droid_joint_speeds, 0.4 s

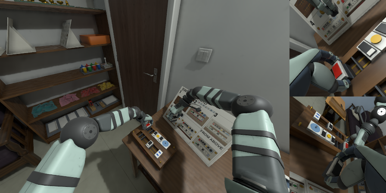R joints 125 43 25 71 24 -66 -128, 522 -336 900, 0 0 -100, 0 100 0, 38, tips 12 14 104, 20 65 105, 6 65 105, -8 37 47. L joints 110 -17 34 60 4 -25 -42, 551 -156 841, -6 3 -100, -46 89 5, 39, tips 12 -15 104, 20 -66 105, 5 -66 105, -8 -36 47. Torso joints 664. Base. Camera 141 -26 1413, 78 -21 -59, -26 -97 0

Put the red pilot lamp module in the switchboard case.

[0.00, 0.00, 0.00, 0.00, 0.00, 0.00, 0.00, 0.71, 0.000, 0.000, 0.000, 0.000, 0.000, 0.000, 0.000, 0.000, 0.000, 0.000, 0.000, 0.000, 0.00, 0.00, 0.00, 0.00, 0.00, 0.00, 0.00, 0.46, -0.001, 0.008, 0.000, 0.000, -0.010, 0.000, 0.000, -0.010, 0.000, 0.000, 0.000, 0.000, 0.000, 0.000, 0.000, 0.000]
